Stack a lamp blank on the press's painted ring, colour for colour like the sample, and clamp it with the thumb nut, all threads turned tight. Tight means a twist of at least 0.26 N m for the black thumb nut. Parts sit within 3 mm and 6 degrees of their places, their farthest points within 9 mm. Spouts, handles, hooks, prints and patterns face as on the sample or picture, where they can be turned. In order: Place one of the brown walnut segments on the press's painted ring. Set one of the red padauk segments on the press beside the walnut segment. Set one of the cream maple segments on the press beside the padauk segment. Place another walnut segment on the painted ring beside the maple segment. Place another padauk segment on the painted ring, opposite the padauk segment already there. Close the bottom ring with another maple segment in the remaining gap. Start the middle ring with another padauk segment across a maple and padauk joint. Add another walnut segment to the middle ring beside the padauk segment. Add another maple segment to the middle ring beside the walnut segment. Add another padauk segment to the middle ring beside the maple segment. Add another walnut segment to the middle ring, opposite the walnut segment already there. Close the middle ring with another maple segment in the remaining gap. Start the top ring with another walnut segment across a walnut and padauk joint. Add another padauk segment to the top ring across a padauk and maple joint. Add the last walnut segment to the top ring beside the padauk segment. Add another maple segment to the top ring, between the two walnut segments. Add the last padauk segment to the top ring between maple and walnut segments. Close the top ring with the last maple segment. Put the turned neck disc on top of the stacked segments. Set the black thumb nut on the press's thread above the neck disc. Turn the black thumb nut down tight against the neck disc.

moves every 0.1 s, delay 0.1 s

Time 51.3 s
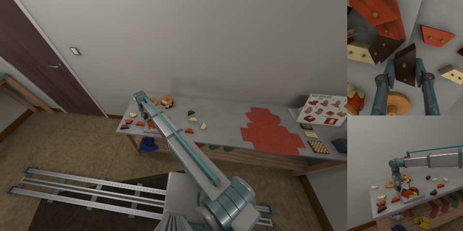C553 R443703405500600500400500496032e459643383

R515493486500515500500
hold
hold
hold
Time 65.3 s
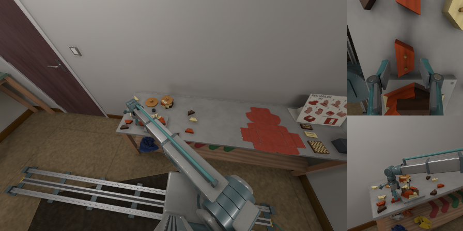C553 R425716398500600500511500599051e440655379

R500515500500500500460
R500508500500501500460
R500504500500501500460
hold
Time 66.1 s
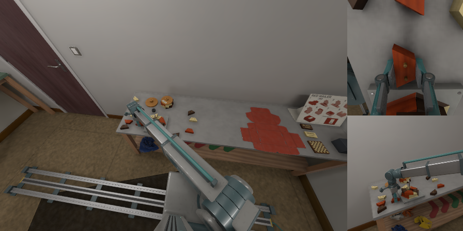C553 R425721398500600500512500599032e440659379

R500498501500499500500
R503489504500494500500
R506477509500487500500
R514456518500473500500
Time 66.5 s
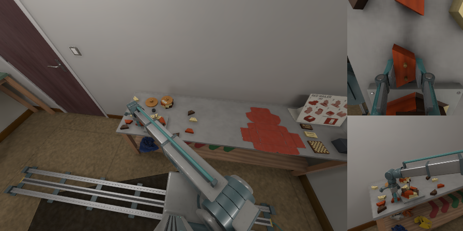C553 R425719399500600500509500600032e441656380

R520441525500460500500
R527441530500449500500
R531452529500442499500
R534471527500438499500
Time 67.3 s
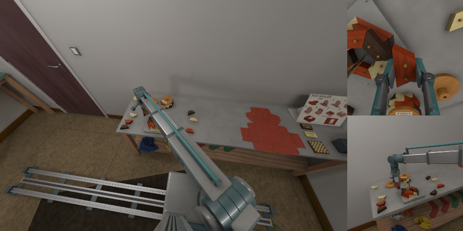C553 R443697413500600500413500550032e458638393

R540500502500436500500
R542501497500436500500
R543502493500436500500
R542506488500439500500
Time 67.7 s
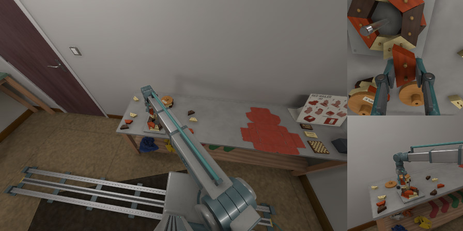C553 R456697414499600500402499481032e470638392

R539510486500443499500
R531511486500455499500
R522509489501468499500
R513505493500482500500
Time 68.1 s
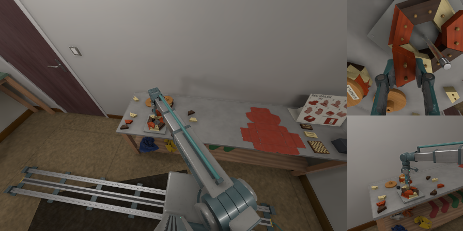C553 R468700410500600500430500429032e480641387

hold
R502501499
hold
hold
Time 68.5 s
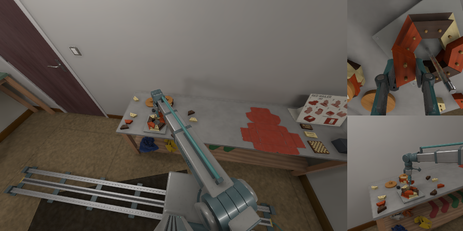C553 R470701408500600500438500422032e481641386

hold
R498510499
R497519498
R497523497
R497520498
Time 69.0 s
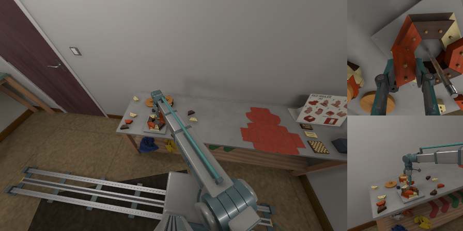C553 R470704408500600500438500422032e480645386

R498517498
R499516499
R500516500
R500515500
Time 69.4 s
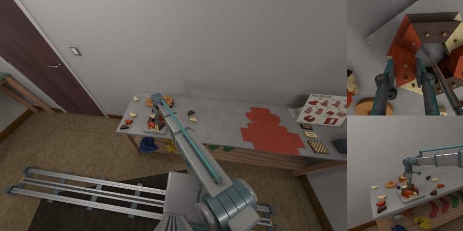C553 R469710408500600500438500422032e480649386

R500513500
R500513500500500500500
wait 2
R500509500
R500505500
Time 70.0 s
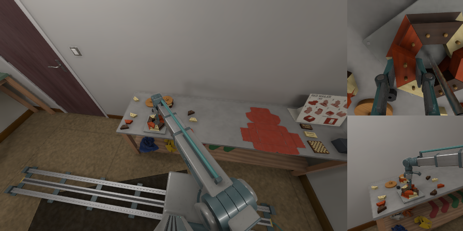C553 R469710408500600500438500422032e480650386

R500503500
R500502500500500500510
R500501500
hold
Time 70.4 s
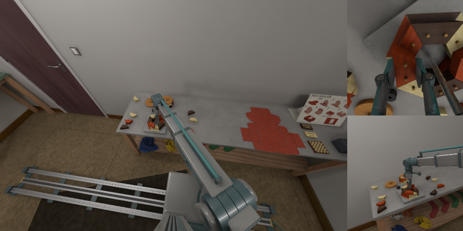C553 R469710408500600500438500422033e480649385

hold
hold
hold
R500498501
R501489501
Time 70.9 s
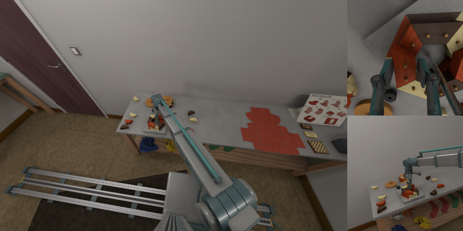C553 R469710408500600500438500422042e480649385

R504477501500498500509
R515462504500494500500
R529454508500488500500
R548461514500480500500
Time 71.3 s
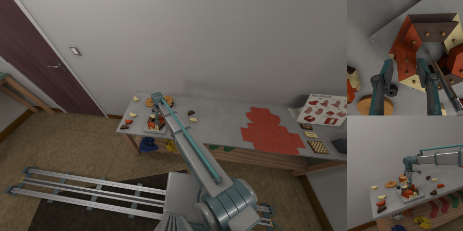C553 R472703408500600500441500420046e483641386

R563476519500474500500
R573492522500469500500
R577502524500468500500
R579511524500467499500
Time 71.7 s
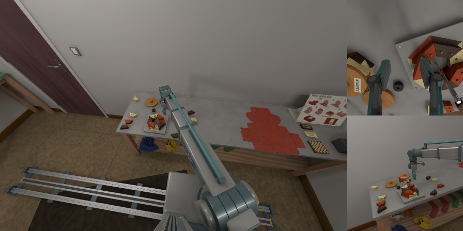C553 R491695414499600500466500406051e502636391

R580518524500466499500
R580526524500466499500
R579530523500466500500
R576531522500468500500
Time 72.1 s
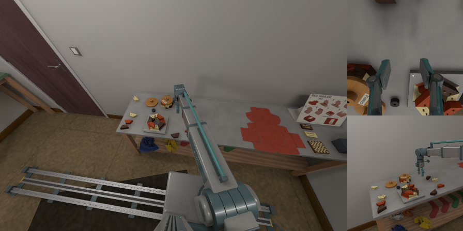C553 R517701422500600500502500400051e524642398

R570530521501471500500
R555524516501477499500
R539517512501483499500
R521509506
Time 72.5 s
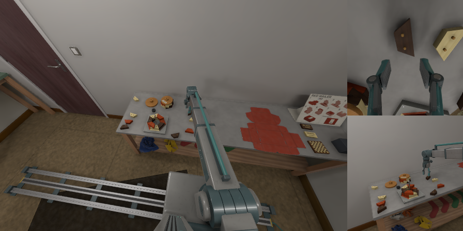C553 R539710428499600500533500405051e541649403

R510504503
hold
hold
hold
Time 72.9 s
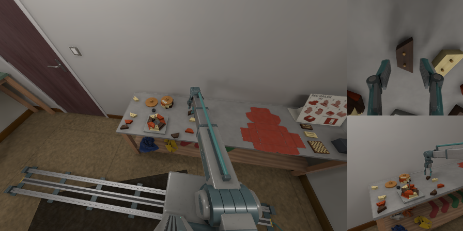C553 R543711429500600500538500408051e543650404

R499508500
R499516500
R499522501
R500524501
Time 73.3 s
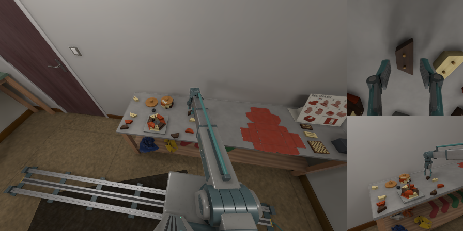C553 R542715429500600500538500407051e543653404

R500520500
R500515500500499500460
R500508500500499500460
R500504500500500500460
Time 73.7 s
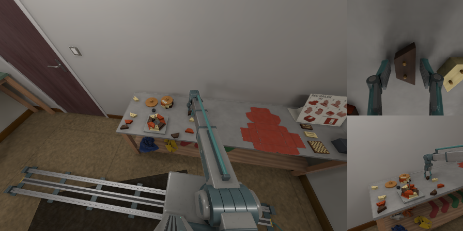C553 R542720429500600500539500408047e543658404

R500501500500500500460
R500500500500500500464
hold
hold
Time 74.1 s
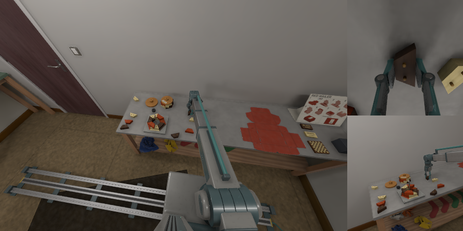C553 R542721429500600500539500408032e543658405

R499496499
R497490498500499500500
R487480493500494500500
R474472486500488500500
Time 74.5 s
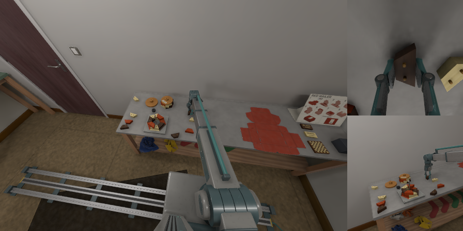C553 R541718428500600500540500408032e542656404

R457467478500481500500
R443464471500475500500
R433465466500471500500
R429466464500468500500
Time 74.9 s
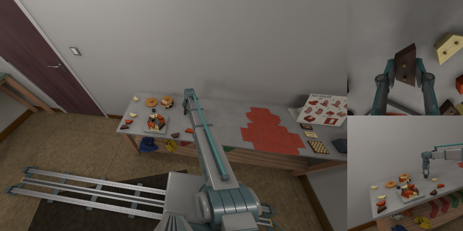C553 R525707421500600501561500421032e528646396

R427474463499468500500
R427482463499467501500
R427491463499468501500
R428496463500468501500
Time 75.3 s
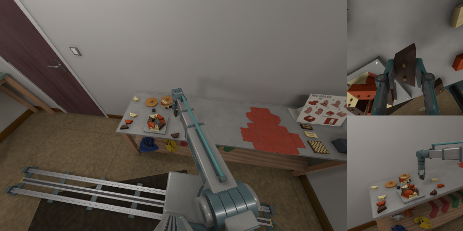C553 R502700409500600500585500448032e508640385

R431500465500469501500
R436503468500472500500
R450504475500478500500
R464504482500484500500
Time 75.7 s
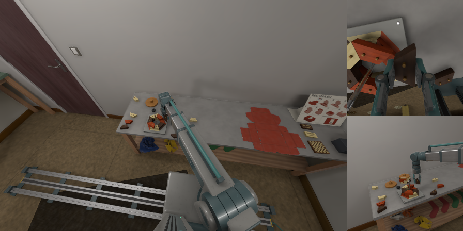C553 R480700398501600500597499478032e490640376

R481502490
R491501495
hold
hold
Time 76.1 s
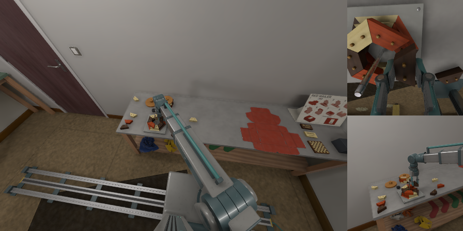C553 R475701396500600500599500485032e486641373

hold
R499510501
R497519501
R496523501500499500500
R497520500
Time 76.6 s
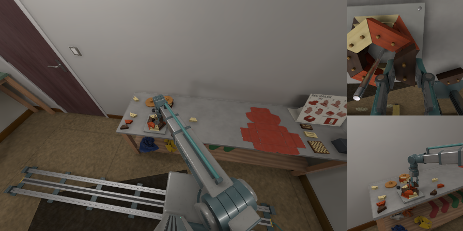C553 R475704396500600500599500485032e485645374

R498517500
R500516500
R500516500
R500515500
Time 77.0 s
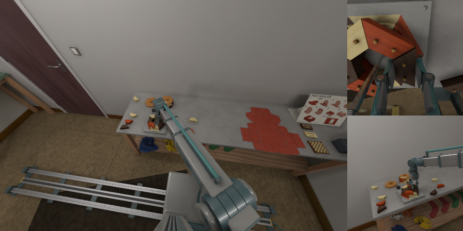C553 R474710396500600501599500486032e485649374

R500513500
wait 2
R500509500
R500505500
R500503500
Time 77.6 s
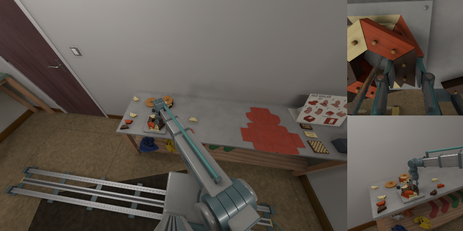C553 R474710397500600501599500486032e485649374

R500502501499500500510
hold
hold
R500500500
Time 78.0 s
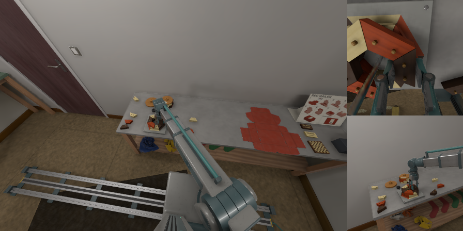C553 R474711396500600500599500486040e485649374

R500497499
R500489500
R501478500500501500500
R508468501500505500500
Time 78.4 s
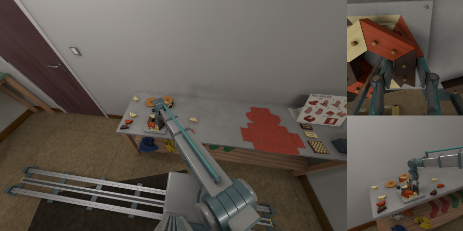C553 R474709396500600500599500486042e485647374

R518464503500511500509
R536473506500523500500
R553484509500534500500
R569495512500544500500
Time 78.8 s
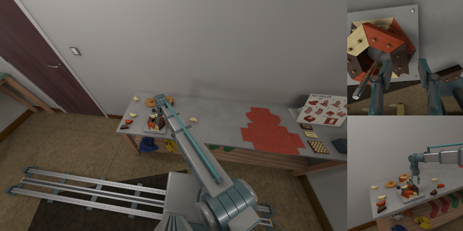C553 R481699397500600500596500471051e493639375

R578500513500549500500
R583504514500552500500
R585509514500553499500
R585517514500553499500
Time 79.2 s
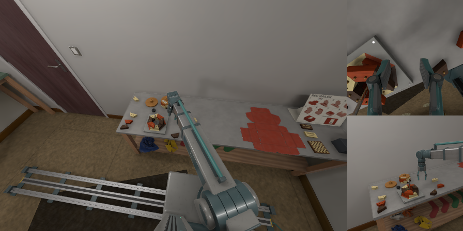C553 R506699401499600500567500426051e515639378

R585523514500553499500
R581528513500551499500
R574527512500547499500
R558523510500537499500
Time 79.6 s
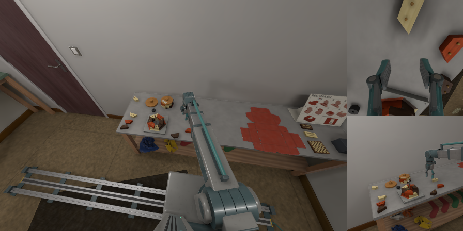C553 R533706405499600500515500401051e537646381

R541516507500526499500
R523509504500515499500
hold
hold
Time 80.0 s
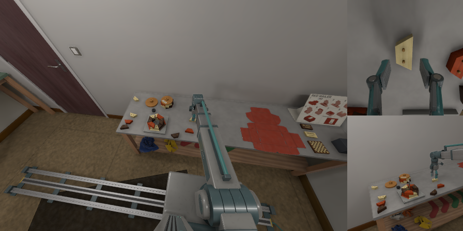C553 R546711407500600500486500401051e546649383

hold
hold
R500508500
R500516500
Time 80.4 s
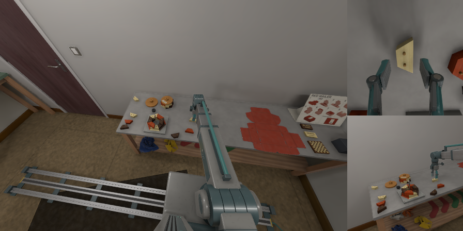C553 R546711407500600500485500401051e546650383

R500523501
R500524501
R500520500
R500515500500500500460
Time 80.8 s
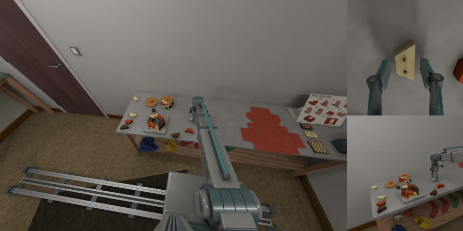C553 R546719408500600500485500401051e546656384

R500508500500500500460
R500504500500500500460
R500501500500500500460
R500500500500500500467
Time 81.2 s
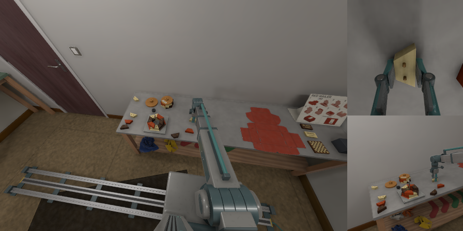C553 R546721408500600500485500401032e546658384

hold
hold
R499496500
R497490499
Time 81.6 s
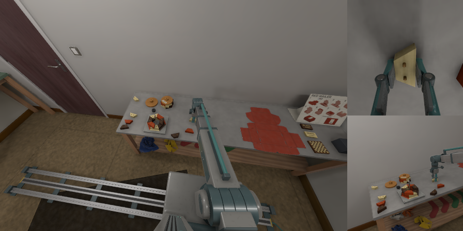C553 R546721408500600500485500401032e546657384

R487481496500497500500
R474473492500495500500
R456468487500491500500
R442465483500489500500
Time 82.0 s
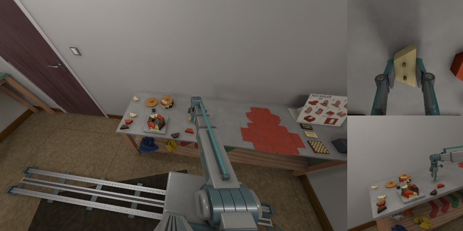C553 R539713406500600500489500401032e540651381

R432465480500487501500
R428465478500486501500
R427468478500486501500
R426472478500486501500
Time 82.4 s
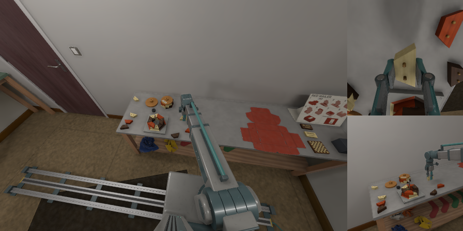C553 R517702399500600500504500400032e522642375

R426481479500486501500
R426489479500486500500
R426497479500486500500
R427501479500486500500
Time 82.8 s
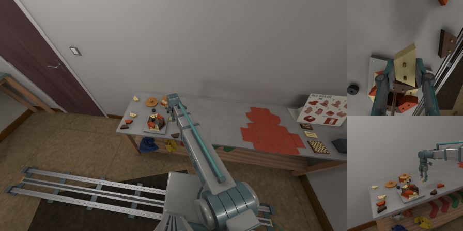C553 R493697393501600500520500402032e501637369

R430506479500486501500
R436510481500487501500
R450511485499490501500
R464509490499493501500
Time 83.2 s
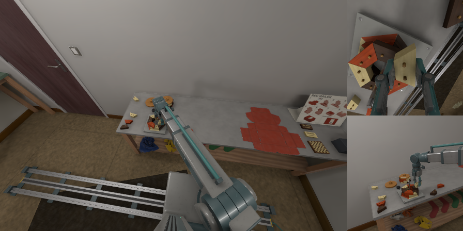C553 R472699387501600500534500406032e484639365

R480506494
hold
hold
hold
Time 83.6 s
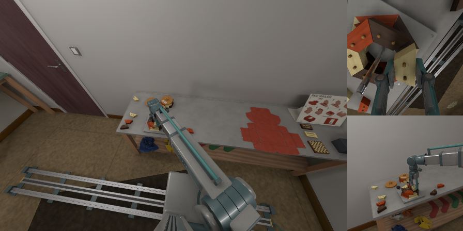C553 R467701385500600500537500407032e480641364

hold
R500510502
R499519503
R499523504
R499520504
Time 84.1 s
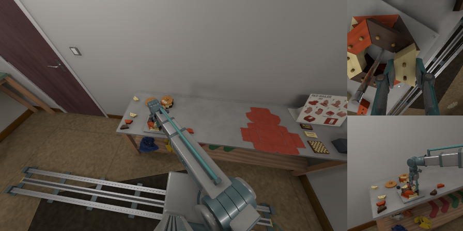C553 R467705386500600500537500407032e479645365

R499517502
R500516501
R500515500
R500515500
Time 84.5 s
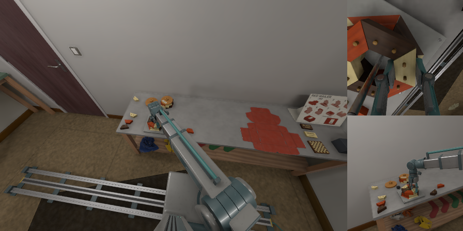C553 R466710386500600500537500407032e479649365

R500513500500500500500
hold
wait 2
R500509500
R500504500
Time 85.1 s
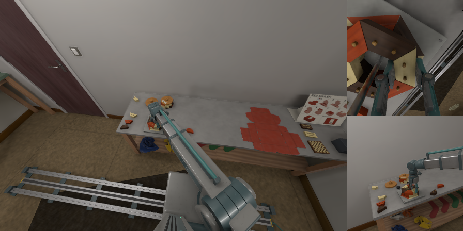C553 R466710387500600500537500407032e479649366

R500502500
R500501500500500500510
hold
hold
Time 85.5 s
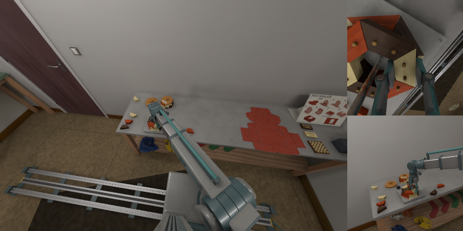C553 R466710386500600500537500407034e479648365

hold
R500498500
R501489500
R504478498500500500509
